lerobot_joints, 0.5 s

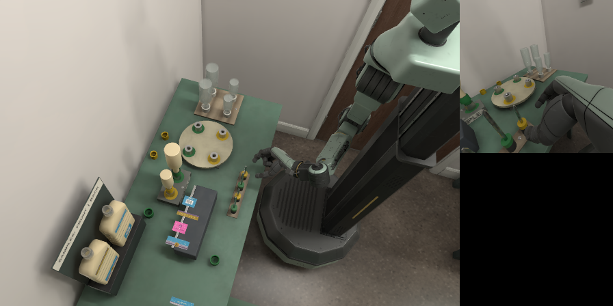R joints -69 -25 131 -58 -101 138, 362 140 89, 67 28 -69, 38 -92 0, 30, tips 20 22 149, 19 90 150, 8 52 90, -13 48 80. Torso joints 606. Base. Camera 375 775 1361, 7 -46 -88, -97 -25 5
{"j1.pos": -69.4, "j2.pos": -25.4, "j3.pos": 131.4, "j4.pos": -57.9, "j5.pos": -101.3, "j6.pos": 138.5, "grip.pos": 26, "thumb_x.pos": 19.5, "thumb_y.pos": 21.9, "thumb_z.pos": 148.5, "index_x.pos": 19.4, "index_y.pos": 89.9, "index_z.pos": 149.8, "middle_x.pos": 8.0, "middle_y.pos": 52.3, "middle_z.pos": 89.5, "ring_x.pos": -13.3, "ring_y.pos": 48.1, "ring_z.pos": 79.7, "t1.pos": 606.5, "forward.pos": 0.0, "left.pos": 0.0, "turn_left.pos": 0.0}

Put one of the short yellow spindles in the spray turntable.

{"j1.pos": -69.4, "j2.pos": -25.2, "j3.pos": 132.5, "j4.pos": -58.1, "j5.pos": -102.0, "j6.pos": 137.3, "grip.pos": 26, "thumb_x.pos": 20.0, "thumb_y.pos": 22.2, "thumb_z.pos": 149.0, "index_x.pos": 19.8, "index_y.pos": 89.8, "index_z.pos": 149.8, "middle_x.pos": 8.0, "middle_y.pos": 52.3, "middle_z.pos": 90.0, "ring_x.pos": -13.3, "ring_y.pos": 48.0, "ring_z.pos": 79.2, "t1.pos": 573.8, "forward.pos": 0.1, "left.pos": 0.0, "turn_left.pos": 0.0}
